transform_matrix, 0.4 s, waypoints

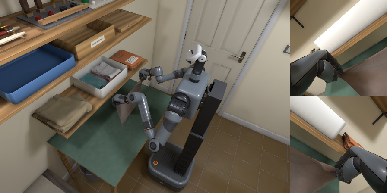R 512 -139 312, 28 -6 -96, 94 -18 28, 0, tips 16 33 123, 24 50 125, 6 49 126, -13 48 121. L 518 225 312, 27 2 -96, -96 -8 -28, 0, tips 14 -47 120, 24 -48 123, 6 -60 124, -13 -50 121. Base. Camera -58 998 1365, 29 -64 -71, -88 -47 7
right matrix: 0.184 0.943 0.277 0.512 0.983 -0.176 -0.056 -0.139 -0.004 0.283 -0.959 0.312; gripper: 0.000; thumb: 0.016 0.033 0.123; index: 0.024 0.050 0.125; middle: 0.006 0.049 0.126; ring: -0.013 0.048 0.121
left matrix: 0.083 -0.958 0.275 0.518 -0.997 -0.081 0.020 0.225 0.003 -0.276 -0.961 0.312; gripper: 0.000; thumb: 0.014 -0.047 0.120; index: 0.024 -0.048 0.123; middle: 0.006 -0.060 0.124; ring: -0.013 -0.050 0.121
base: 0.000 0.000 0.000

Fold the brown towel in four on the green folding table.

right matrix: 0.184 0.943 0.278 0.512 0.983 -0.175 -0.056 -0.139 -0.004 0.284 -0.959 0.312; thumb: 0.021 0.064 0.109; index: 0.022 0.029 0.114; middle: 0.006 0.037 0.119; ring: -0.013 0.047 0.121
left matrix: 0.083 -0.958 0.275 0.518 -0.997 -0.080 0.020 0.225 0.003 -0.276 -0.961 0.312; thumb: 0.021 -0.069 0.108; index: 0.022 -0.033 0.115; middle: 0.006 -0.051 0.120
